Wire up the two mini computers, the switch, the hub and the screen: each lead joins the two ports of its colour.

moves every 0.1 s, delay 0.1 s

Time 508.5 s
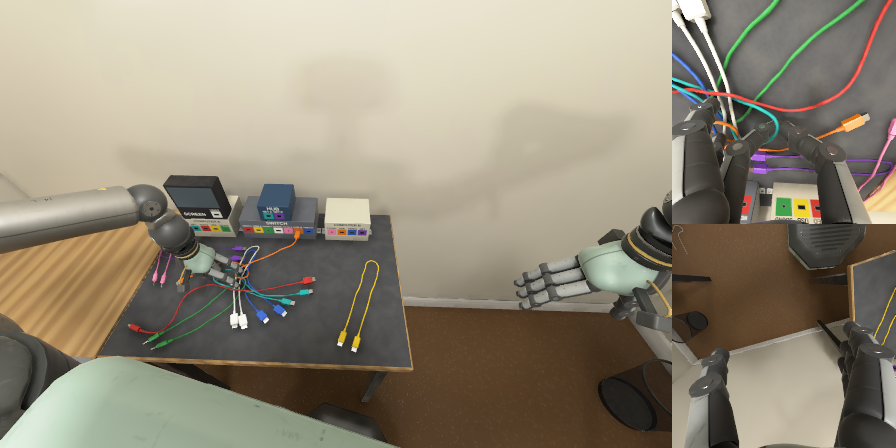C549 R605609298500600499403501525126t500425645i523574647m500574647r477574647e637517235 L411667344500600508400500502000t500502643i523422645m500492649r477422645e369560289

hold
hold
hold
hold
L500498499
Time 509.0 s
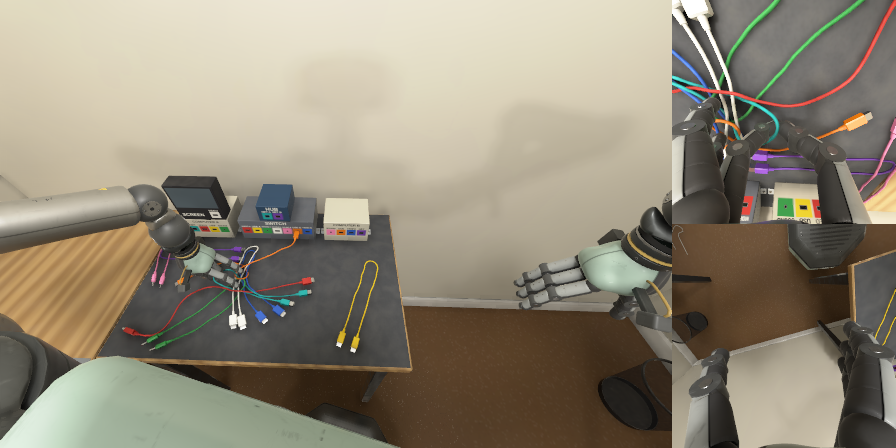C549 R604609298500600499403500525126t500425645i523574647m500574647r477574647e637517235 L410667344500600507400500502000t500502643i523422645m500492649r477422645e368560289

hold
hold
hold
hold
L500489499
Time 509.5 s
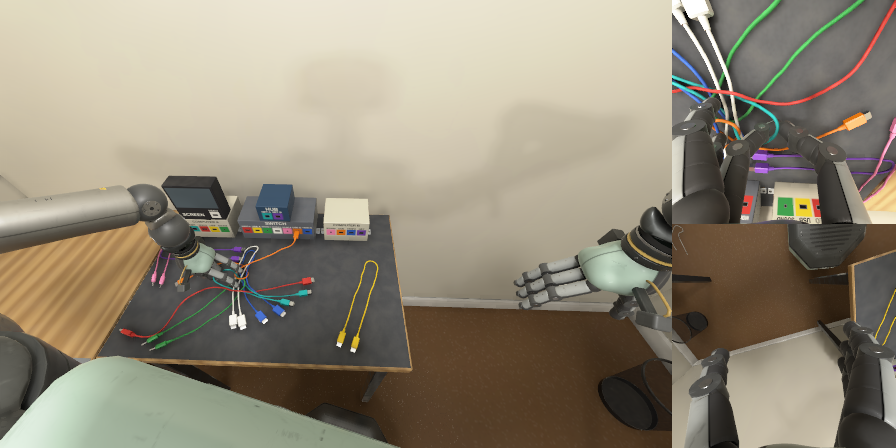C549 R604609298500600499403500525126t500425645i523574647m500574647r477574647e636517235 L410666344500600507400500502000t500502643i523422645m500492649r477422645e368560288

L501479500
L501474500
L502472500
L503472500
L503472501499500500500
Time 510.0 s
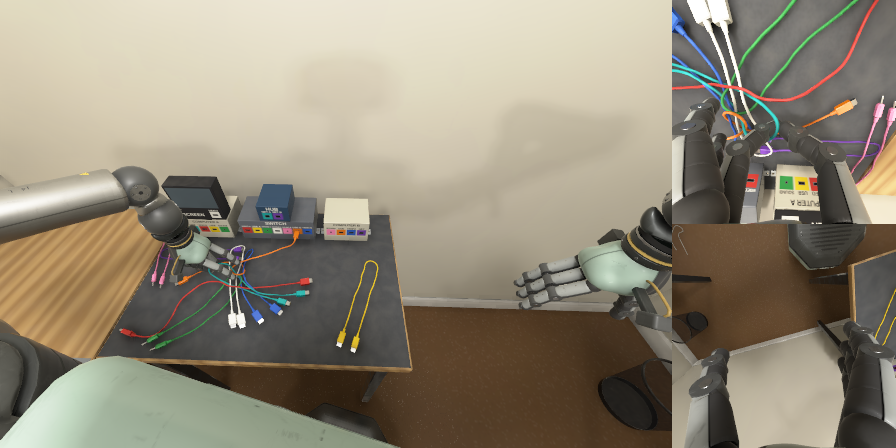C549 R605609298500600499403500525126t500425645i523574647m500574647r477574647e636517235 L411654344500600508400500502000t500502643i523422645m500492649r477422645e367558286

L504472500
L504472500
L505472500
L505473500
Re500501502 L505477500e502491503
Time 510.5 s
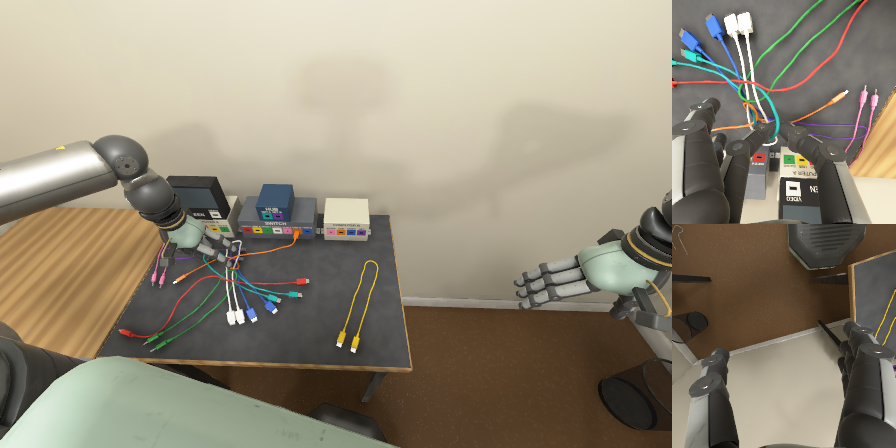C549 R605609298500600499403500525126t500425645i523574647m500574647r477574647e636517235 L413640345500600507400500502000t500502643i523422645m500492649r477422645e367555285

L504482500e502487503
L503484500e502486502
L501490498e501490501
hold
hold
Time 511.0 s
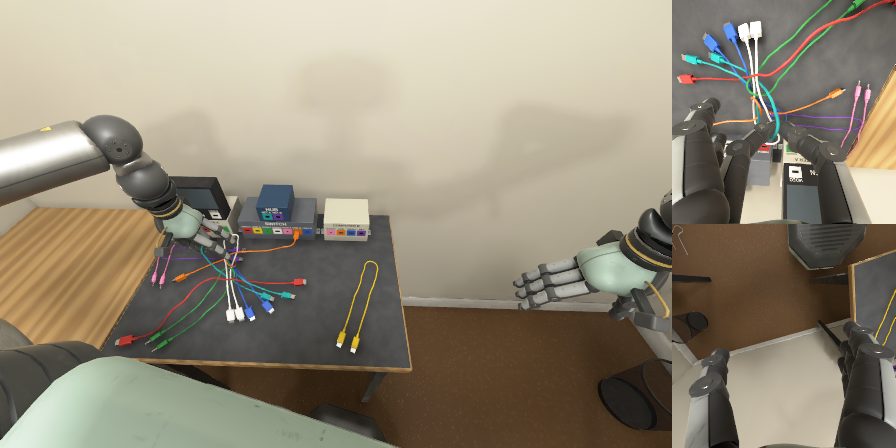C549 R604609298500600499403500525126t500425645i523574647m500574647r477574647e637517235 L414632345500600507400500502000t500502643i523422645m500492649r477422645e367550286

hold
hold
hold
L501499500
hold
hold
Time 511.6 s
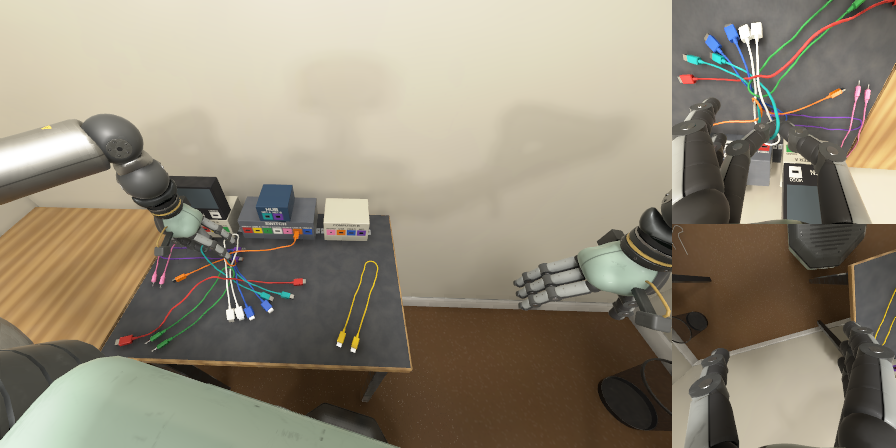C549 R605609298500600499403500525126t500425645i523574647m500574647r477574647e637517235 L414632345500600507400500502000t500502643i523422645m500492649r477422645e367550286

hold
L511504499
L522510500
L526514501
L526518501
L520523502
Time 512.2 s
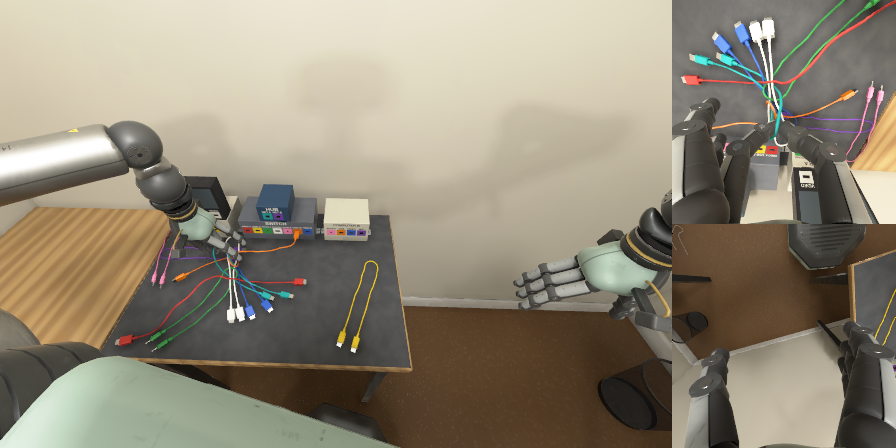C549 R605609298500600499403500525126t500425645i523574647m500574647r477574647e637517235 L422636346499600507400499502000t500502643i523422645m500492649r477422645e371548292

L511526503e510500515
L497526504e506502508
L485524506e499509500
L476521506e495513494
L472518506
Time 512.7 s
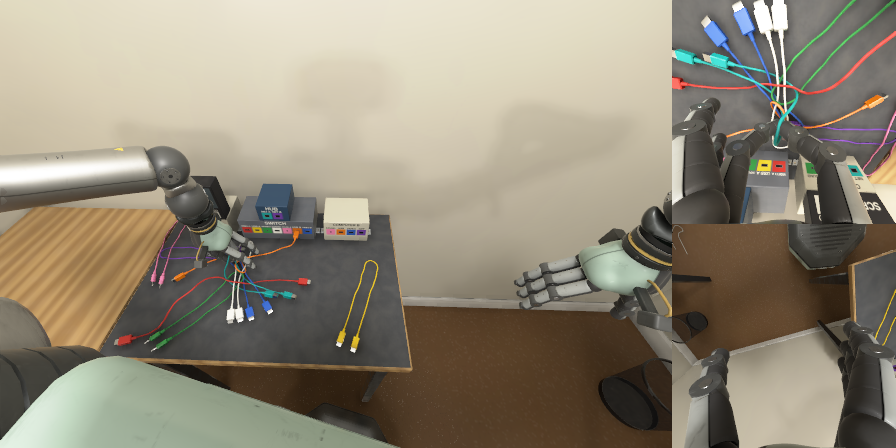C549 R604609298500600499403500525126t500425645i523574647m500574647r477574647e636517235 L425650349500600506400500502000t500502643i523422645m500492649r477422645e374550298

L473518506
L475520505501500500500e495510495
L478523505e498510498
L480526504e501509501
L484525503
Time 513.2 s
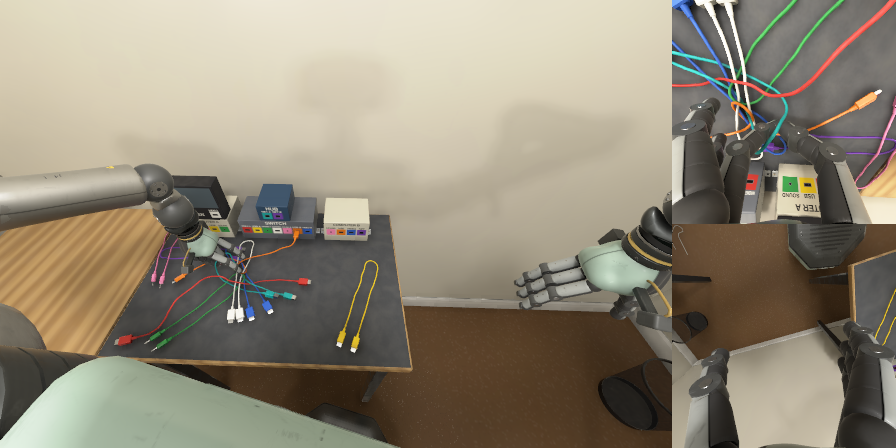C549 R605609298500600499403500525126t500425645i523574647m500574647r477574647e637517235 L411662352500600507400500502000t500502643i523422645m500492649r477422645e372555295

L488523501
L494512500
L499503499
L500500499
Lm500519491
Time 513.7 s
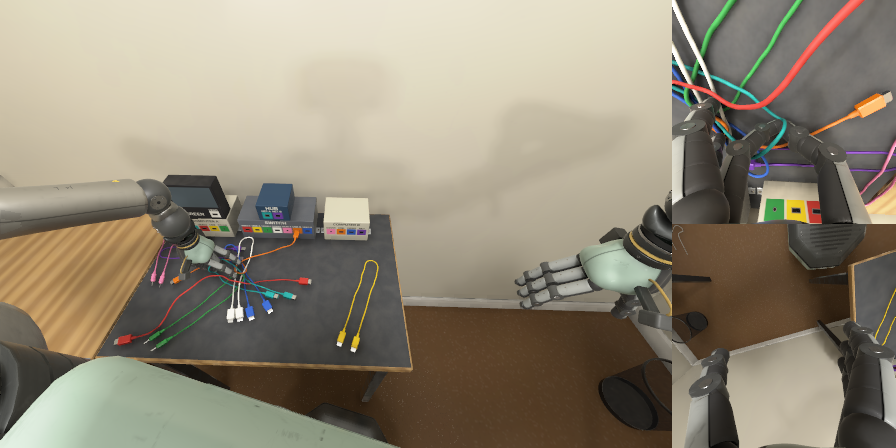C549 R605608298500600499403500525126t500425645i523574647m500574647r477574647e637517235 L406670353501600507400501502000t500503643i523422645m500492649r477421645e372557296

hold
L502500499t500502500i500494497m500510494r500495497
L502501499t500515501i500486492m500494497r500486492
L503501500t500523502i500481489m500483498r500486492
Lt500523502i500483489m500482499r500482488
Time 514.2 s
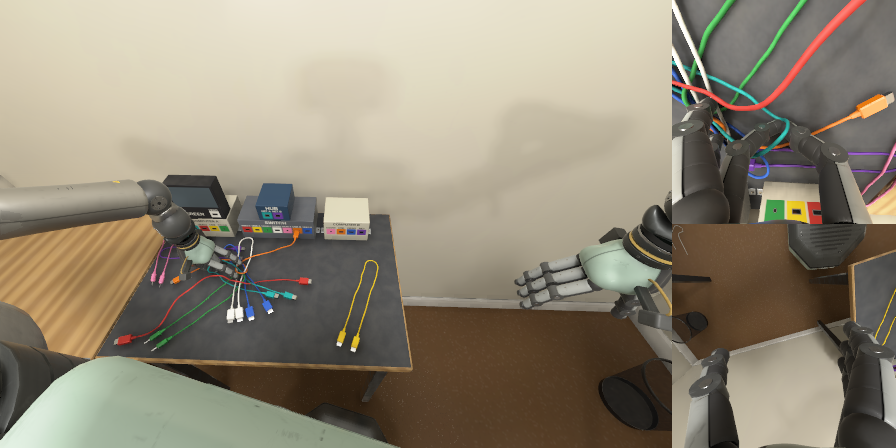C549 R605608298500600499403500525126t500425645i523574647m500574647r477574647e637517235 L406671353501600507400501502000t500506643i523417642m500492648r477417642e373557296

L502499499i500489492r500487490
L503498498t500508500i500492494
L503496499t500503500
L503493499
L504487498
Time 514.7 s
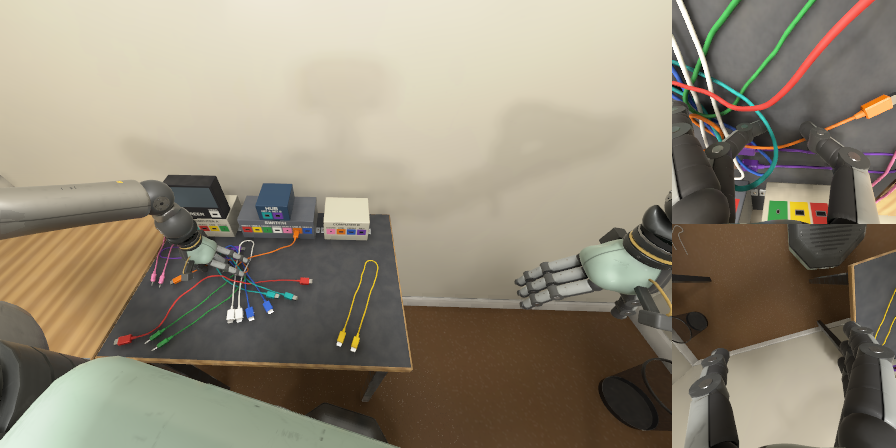C549 R605608298500600499403500525126t500425645i523574647m500574647r477574647e637517235 L407671353500600507400500502036t500528645i523398630m500474647r477398629e373557296

L502479496
L497470488
L493466481
L494477485
hold
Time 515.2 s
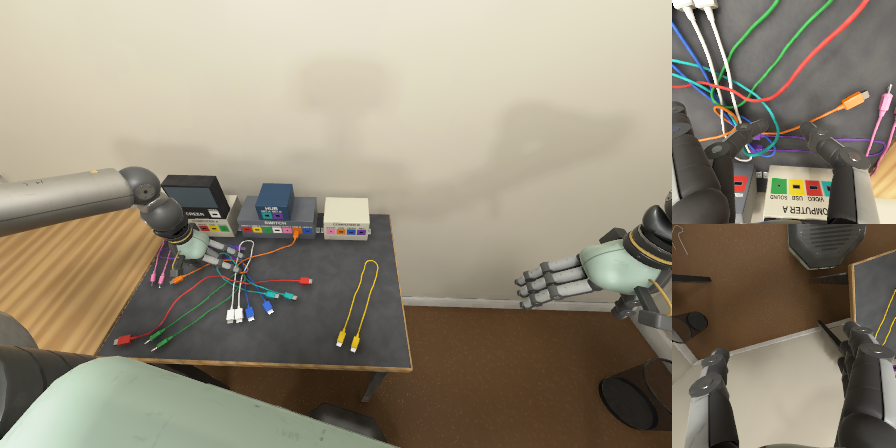C549 R604608298500600499403500525126t500425645i523574647m500574647r477574647e636517234 L406658349500600507400500502037t500528645i523397629m500474647r477398629e368555288

hold
hold
hold
hold
L500498497
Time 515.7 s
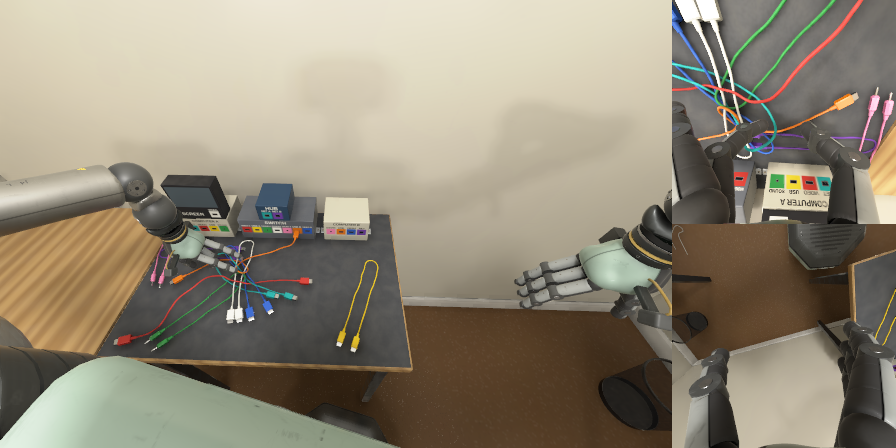C549 R605608298500600499403500525126t500425645i523574647m500574647r477574647e636517234 L406656348500600507400500502037t500528645i523397629m500474647r477398629e367555287

hold
L500499499
hold
hold
hold
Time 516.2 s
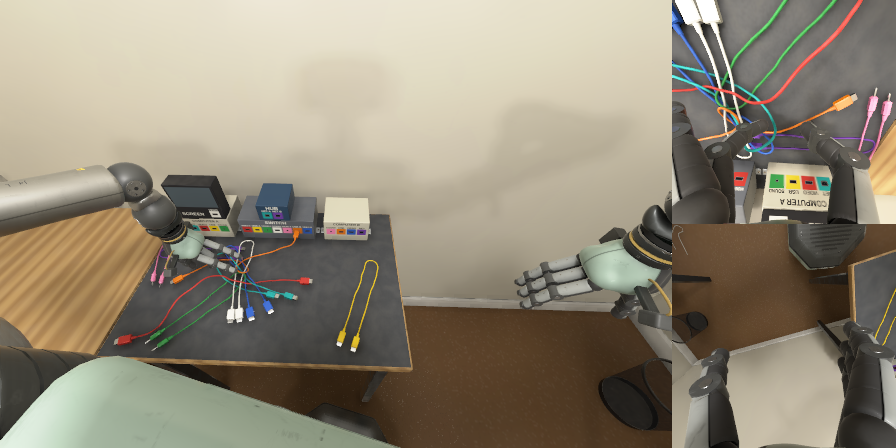C549 R605608298500600499403500525126t500425645i523574647m500574647r477574647e637517235 L406656348500600507400500502037t500528645i523397629m500474647r477398629e367555287

L491500487500497500500t500496500m500503500
L481502475500491500500t500497499i500501500m500503499
L474503467500478500500t500492498i500503503m500511497r500503503
L471502462500465500500t500497500i500499500m500502500r500499500
L473501463501459500500t500496499i500499500m500504499r500500501
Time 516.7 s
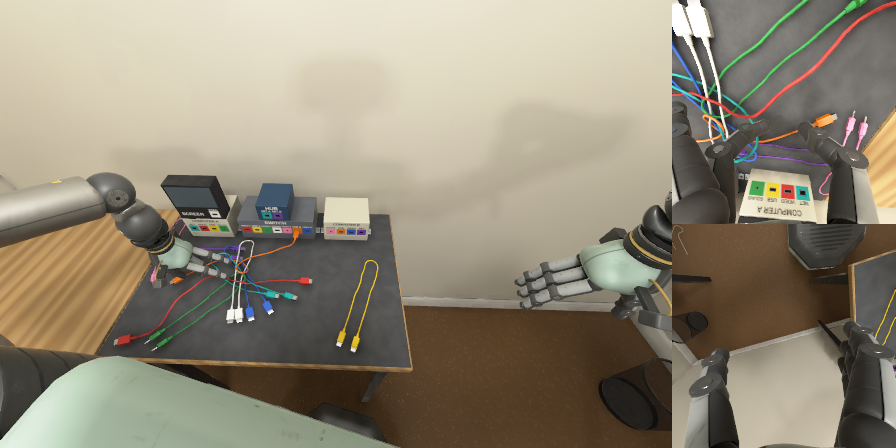C549 R604608298500600499403500525126t500425645i523574647m500574647r477574647e637517234 L398657339499600507401500485029t500525645i523398630m500478646r477398629e363558276

L476501467501457500500t500491498i500503502m500511497r500503503
L478500470500458500500t500501500i500500499m500498501r500500499
L477500470499457500500i500499499r500499499
L477501469500457500500e497494473
L475504467500457500500e498492473
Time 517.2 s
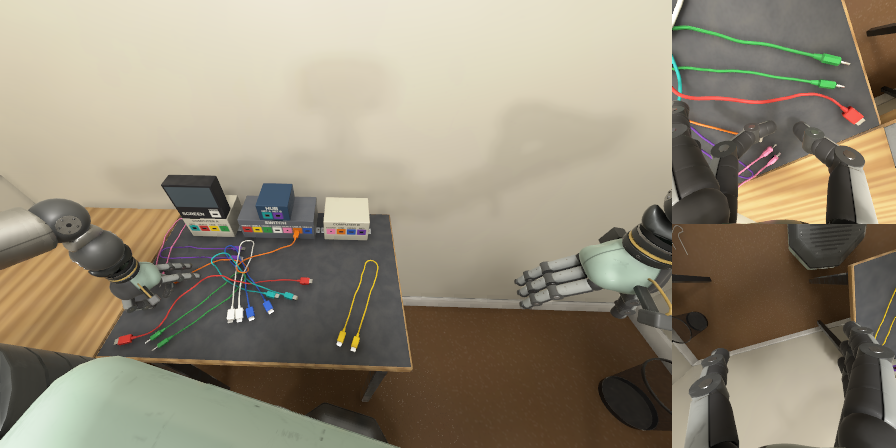C549 R605608298500600499403500525126t500425645i523574647m500574647r477574647e637517235 L384658321494600505442500419022t500521644i523399630m500482646r477399630e359560257

L473510465500457501500t500501501e499495473
L474516466500460501500e500501474
L479520472500473500500e501502481
L484522479500487500500e501502489
L491514489500495500500
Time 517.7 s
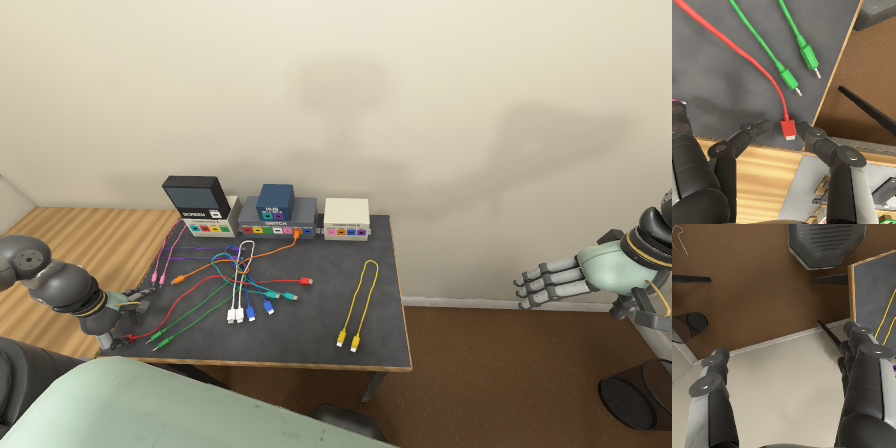C549 R605609299500600499403500525126t500425645i523574647m500574647r477574647e637517236 L371665304492600499510500401027t500523645i523398629m500479646r477398629e359559243

hold
hold
hold
hold
hold
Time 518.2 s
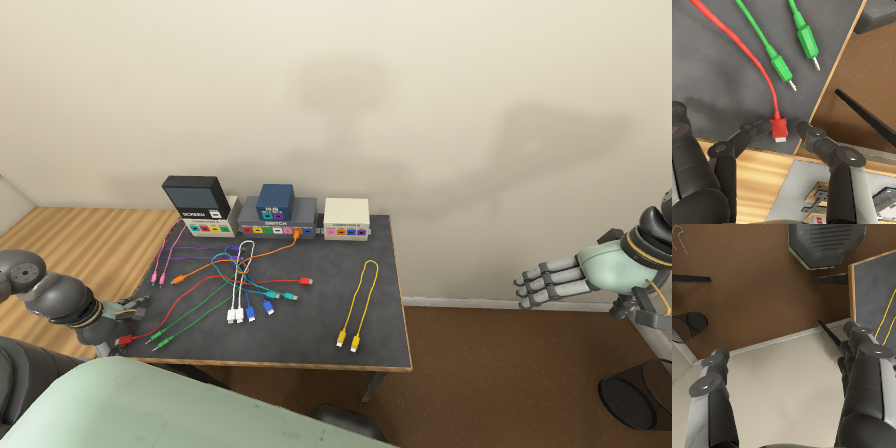C549 R605609299500600499403500525126t500425645i523574647m500574647r477574647e637517235 L368669302492600499514500401027t500523645i523398629m500479646r477398629e359559241

hold
L501499500
hold
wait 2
L499499502499497507500
L497499505498495513500
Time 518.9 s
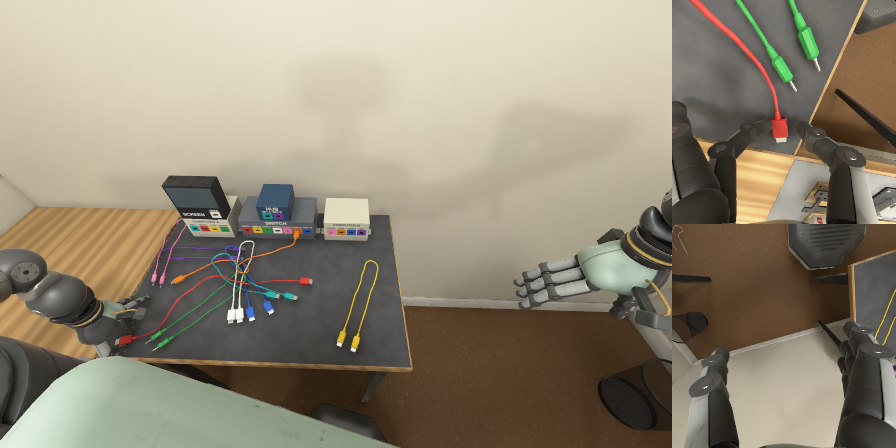C549 R605609299500600499403500525126t500425645i523574647m500574647r477574647e637517235 L368669302490600498515500401027t500523645i523398629m500479646r477398629e359559242

L498502504498496509500
L500505500
L500507498500500501500
L500506498
L500504498
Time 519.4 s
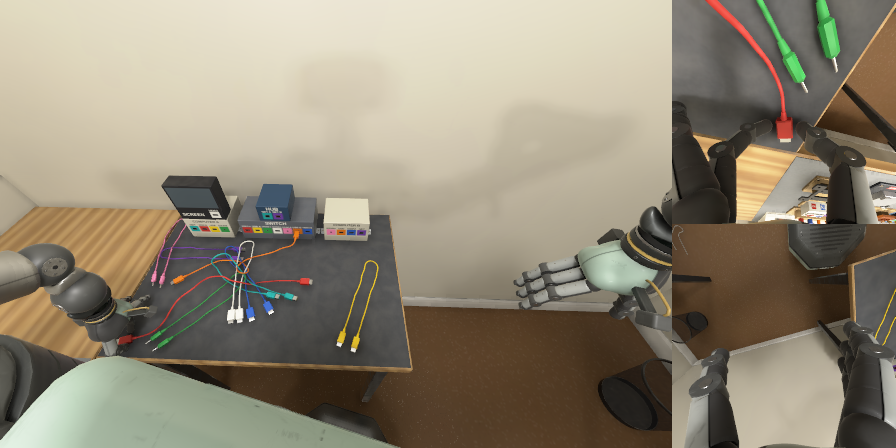C549 R605609298500600499403500525126t500425645i523574647m500574647r477574647e637517235 L367672303480598496519500402027t500523645i523398629m500479646r477398629e359559250

hold
L500500500
hold
Lt500498500m500501500
L501503500t500495500m500504500
L501506500
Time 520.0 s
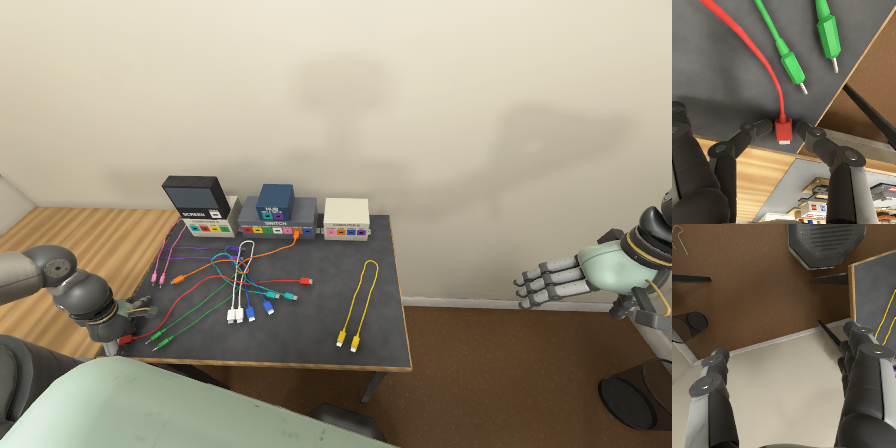C549 R605609299500600499403500525126t500425645i523574647m500574647r477574647e637517235 L367672303480598495519500402027t500523645i523398629m500479646r477398629e359559251

L501506501t500495500m500504500
L502506502t500495500m500504500
Lm500504500
L502506502m500504500
L502504502t500495500m500504500
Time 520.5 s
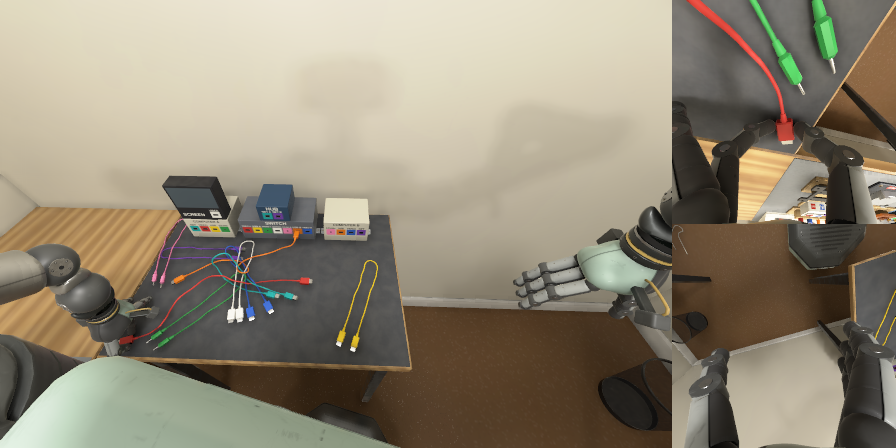C549 R605609299500600499403500525126t500425645i523574647m500574647r477574647e636517236 L367672304479598495519499402020t500521645i523398629m500483646r477398629e358559253

L502500503m500499500
L505487506t500494498i500501501m500508497r500501501
L508473511501502500500t500489495i500506505m500518492r500506505
L517466523501511500500m500520492
L526466534501519500500t500489495i500506505m500520491r500506505
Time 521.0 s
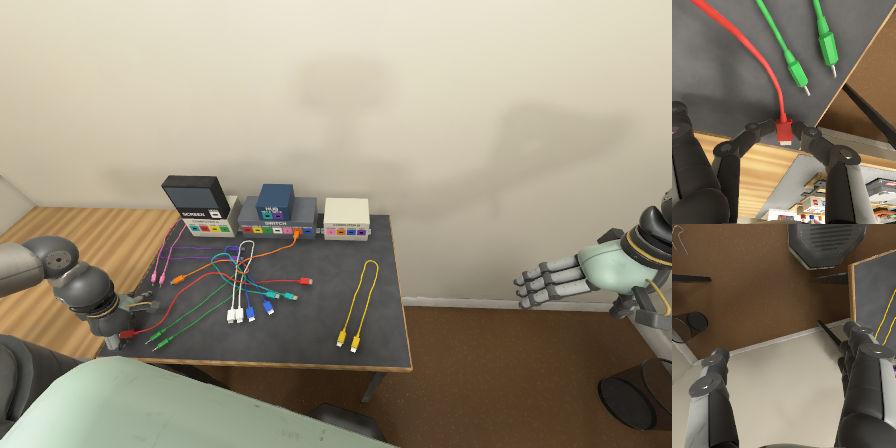C549 R605609299500600499403501525126t500425645i523574647m500574647r477574647e637517235 L370667306479598496518500402016t500518645i523399631m500484646r477399631e359558251

L533473541500524500500t500491496i500506505m500517493r500506505
L536479543500527500500t500495498i500507505m500510496r500506505
L541481540500530500500i500507505r500507505
L545480534500531500500t500494498i500506504
L548480529500533500500t500493498i500506504m500511496
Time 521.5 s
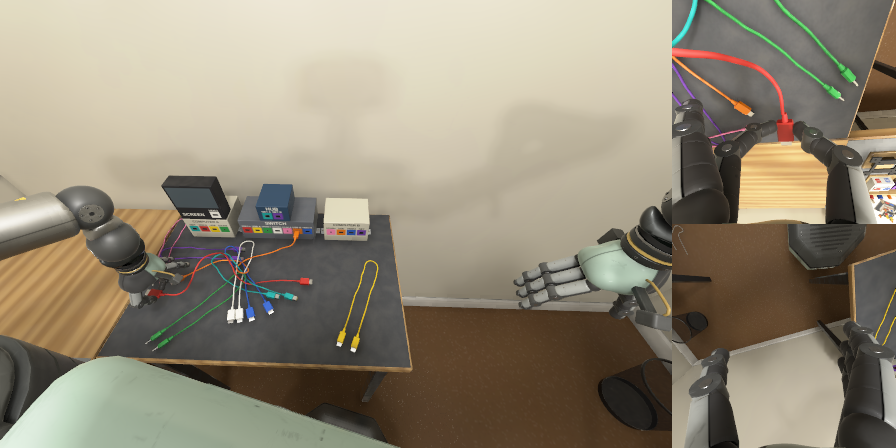C549 R605609298500600499403500525126t500425645i523574647m500574647r477574647e637517235 L388653328480598506472500404016t500519644i523409638m500485646r477408638e361557269

L550480528500535500500t500491497m500514495r500503502
L550481527500536500500t500489496m500516493r500503502
Re500499501 L551482527500537500500t500488496m500518492e517492536
L553487521501538500500t500486495m500520491r500501500e519491535
L556493514501538500500t500485494m500523489
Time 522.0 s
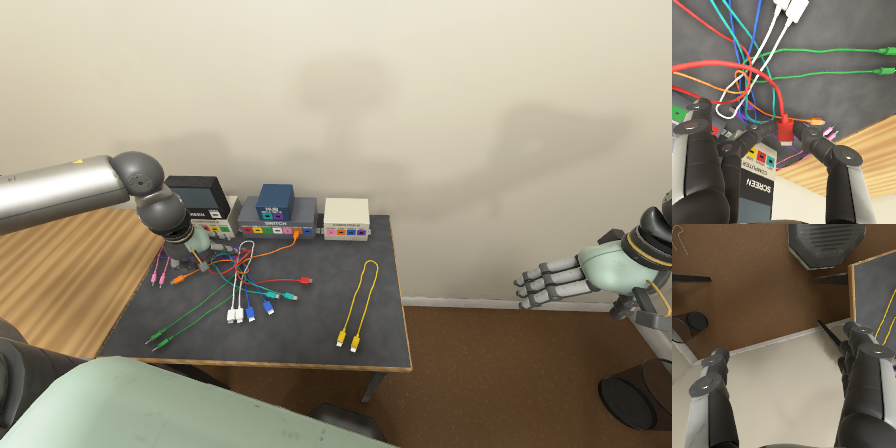C549 R605609298500600499403500525126t500425645i523574647m500574647r477574647e637517235 L415643344488598516418500443015t500519644i523415642m500486646r477413642e368555289

L557499505500538500500t500487495m500519491r500501500
L559502501500539499500t500486495m500522490r500504502
L558504501500539499500t500488495m500519491r500505503
L558505501500539500500t500489496m500517493r500505502e530498533
L560505501501540500500t500488495m500519491e534496533
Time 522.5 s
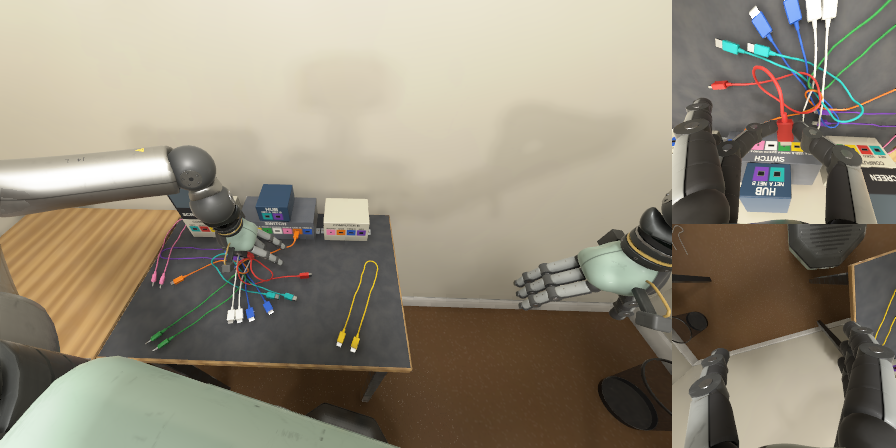C549 R604609298500600499403500525126t500425645i523574647m500574647r477574647e636517235 L447643348503598520401500513015t500518644i523415642m500486646r477417643e380554306

L560505500501539500500t500493497m500512495r500502501
L559507496500538500500t500495498m500510496r500503501
L557510492500537499500t500494498
L554515486500536499500m500509496
L553516482500535500500t500493498m500511496
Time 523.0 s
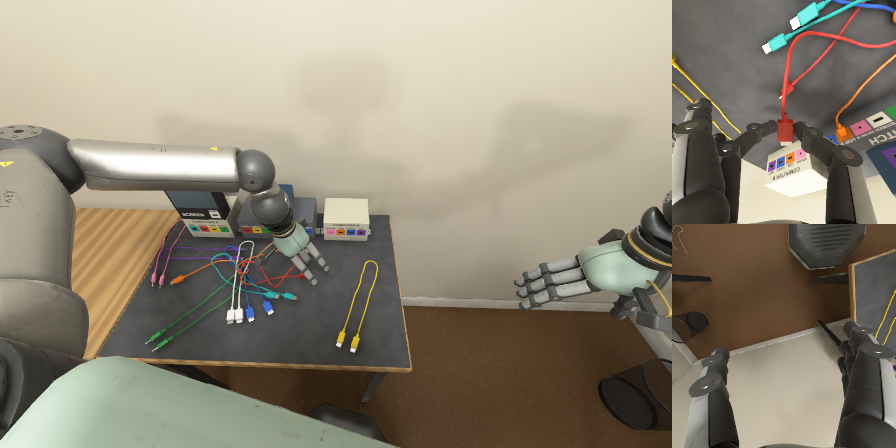C549 R604609298500600499403500525126t500425645i523574647m500574647r477574647e636517235 L480647347515598513436500577016t500519644i523415642m500486646r477422645e400554323

L553517480500534500500m500509496r500499500
L554518480500532500500
L553517481501530500500m500511496
L553516482501528499500t500494498m500510497
L553517484500525499500
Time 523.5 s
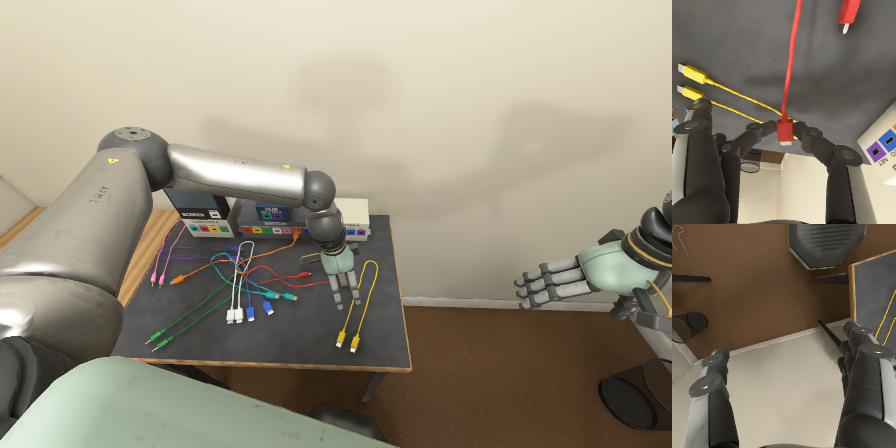C549 R604609298500600499403500525126t500425645i523574647m500574647r477574647e636517234 L510657336520598501494500600016t500519644i523415642m500485646r477422645e427560333

L550520487500522500500
L536525491501514500500m500510496e544511499
L520528494e527514497
L507521497t500492497m500513495
L500510499500500499500t500494498m500510496r500501500
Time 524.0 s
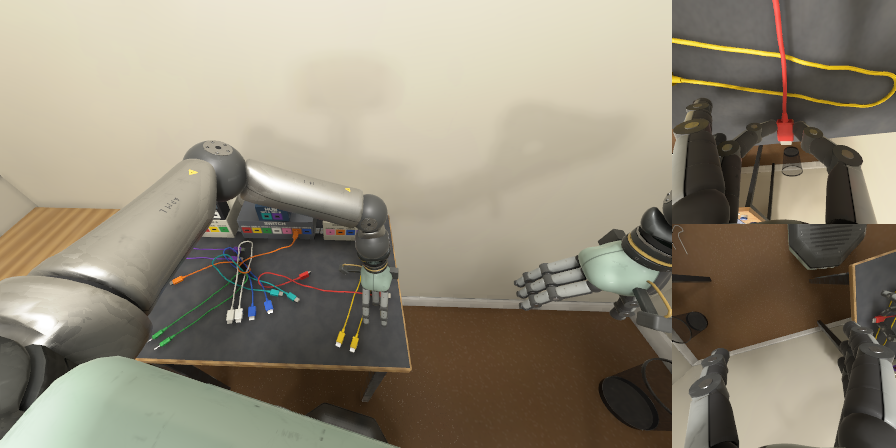C549 R604609298500600499403500525126t500425645i523574647m500574647r477574647e635517235 L533670330519598495526500596016t500519644i523415642m500485646r477422645e451567334

hold
hold
hold
hold
hold
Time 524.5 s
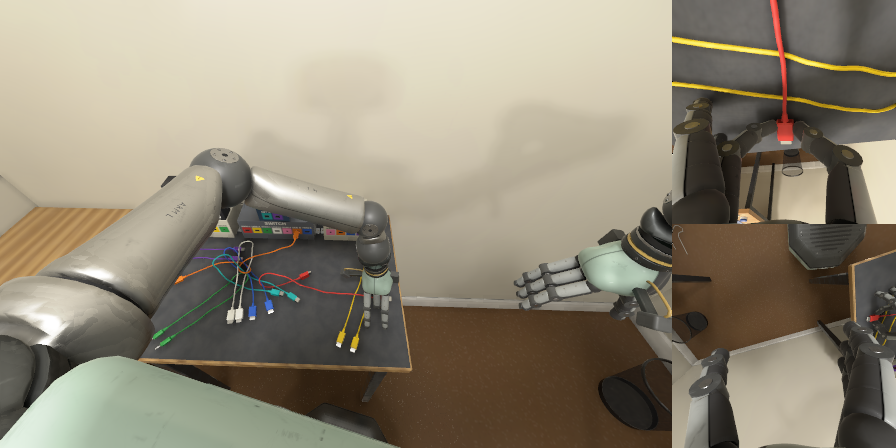C549 R604609298500600499403500525126t500425645i523574647m500574647r477574647e636517235 L534673330520598495526500596016t500519644i523415642m500486646r477423645e452569334

hold
L498499500
L497500500
hold
hold
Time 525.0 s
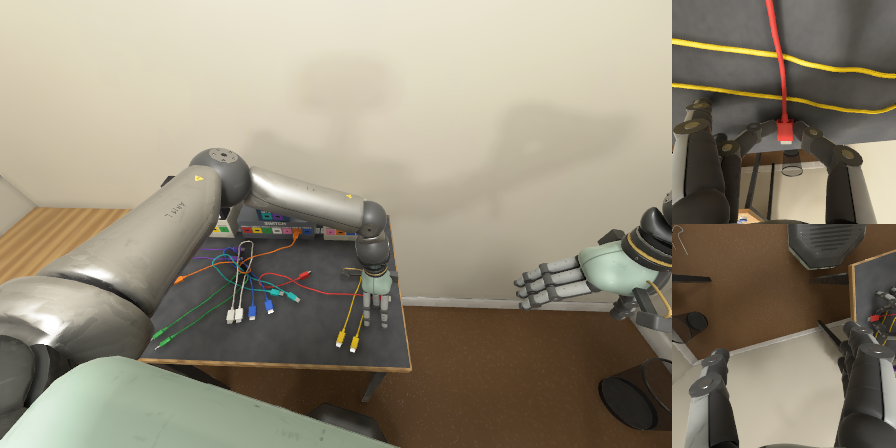C549 R604609298500600499403500525126t500425645i523574647m500574647r477574647e636517235 L533673330520598495526500596016t500519644i523415642m500486646r477423645e452569334

L498499499m500509497
L498498499t500498499m500503499
L499498499t500501500m500499500
L499498499
L499497499t500501500m500499500
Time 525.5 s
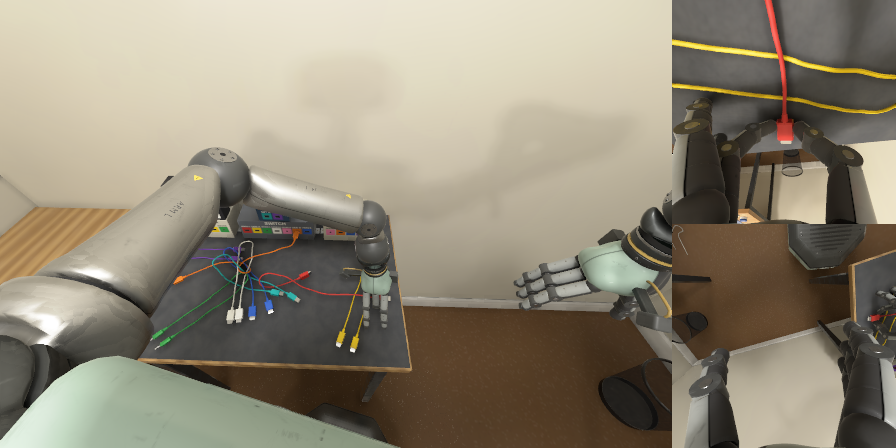C549 R604609298500600499403500525126t500425645i523574647m500574647r477574647e636517234 L533672330520598495526500596018t500520644i523415642m500484646r477423645e451569334

L499495500t500501500
L495484499500502500500t500503500m500497500
L488471498500504500500i500497498m500496500r500495498
L470468496500509501500i500491494m500496500r500488494
L451470494500516502500i500490493r500483491
